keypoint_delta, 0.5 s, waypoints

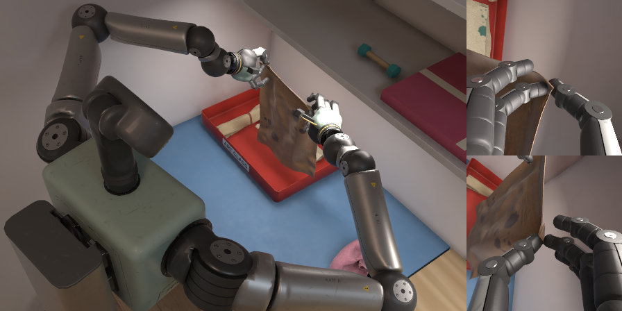R 221 960 1078, -12 31 94, 47 -82 33, 0, tips 0 -11 145, 23 19 146, 0 6 145, -23 20 146. L 93 957 1265, 57 53 63, 35 -85 40, 0, tips 0 12 145, 23 -21 147, 0 -3 139, -23 -32 147. Base. Camera 1349, 0 73 69, 100 -1 0

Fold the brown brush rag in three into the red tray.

R488506555499495501495503498t500504499i500500500m500493497r500500500 L492503552487503509488503507t500495498i500500500m500507496r500499501 B500500500
